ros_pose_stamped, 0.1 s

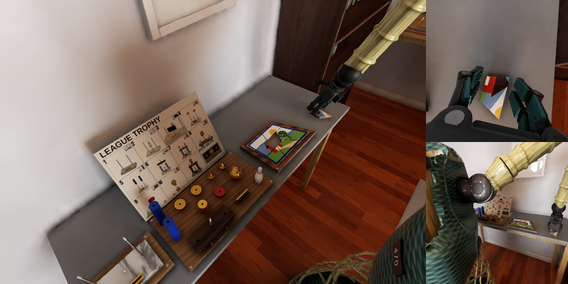R 387 -739 33, 31 -16 -94, -46 -89 0, 65. Camera 421 223 755, 35 -58 -74, -90 -44 -8
pose: {position: {x: 0.3868, y: -0.7389, z: 0.0328}, orientation: {x: 0.956, y: -0.235, z: 0.171, w: 0.043}}
gripper: {position: 0.0646}

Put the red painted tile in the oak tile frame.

pose: {position: {x: 0.3872, y: -0.7390, z: 0.0266}, orientation: {x: 0.956, y: -0.235, z: 0.173, w: 0.043}}
